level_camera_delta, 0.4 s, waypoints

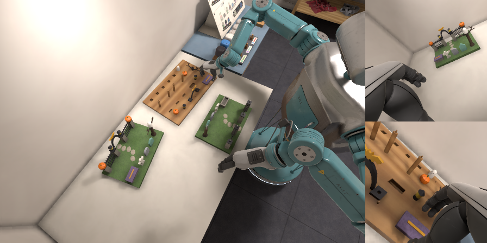R 127 890 745, 0 100 0, -81 0 58, 56, tips 16 11 125, 21 82 126, 4 82 126. L 168 618 151, 0 100 0, 100 0 9, 96, tips 15 12 123, 21 -106 124, 4 -106 125. Base. Camera 941, -2 89 45, 100 2 0

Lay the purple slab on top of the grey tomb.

R500521500500499500486t500506500i500492500m500491500 L500500500 B500501500
